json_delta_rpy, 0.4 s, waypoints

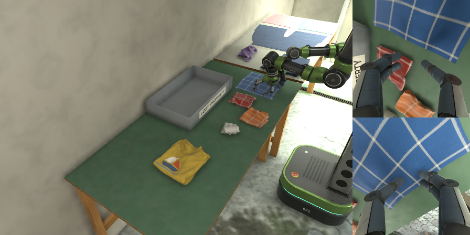R 448 4 24, 2 0 -100, -63 -77 -2, 32, tips 0 -24 146, 12 23 146, -12 26 147. L 489 164 53, 42 0 -91, -88 -24 -41, 42, tips 0 30 145, 12 -29 147, -12 -29 146. Base. Camera 31 1598 1004, 48 -61 -62, -80 -59 -4

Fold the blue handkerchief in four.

{"right": {"position": {"x": 0.2, "y": -0.3, "z": 12.4}, "rotation": {"roll": -0.1, "pitch": -0.8, "yaw": 0.7}, "grip": 0.24, "thumb": {"thumb_x": 0.0, "thumb_y": -0.2, "thumb_z": 0.3}, "index": {"index_x": 0.0, "index_y": -0.3, "index_z": 0.0}, "middle": {"middle_x": 0.0, "middle_y": -3.0, "middle_z": -1.0}}, "left": {"position": {"x": 0.0, "y": 0.0, "z": -0.1}, "thumb": {"thumb_x": 0.0, "thumb_y": 0.1, "thumb_z": 0.0}, "index": {"index_x": 0.0, "index_y": -0.3, "index_z": -0.1}, "middle": {"middle_x": 0.0, "middle_y": -0.1, "middle_z": -0.1}}, "base": {"forward": 0.0, "left": 0.8, "turn_left": 0.0}}
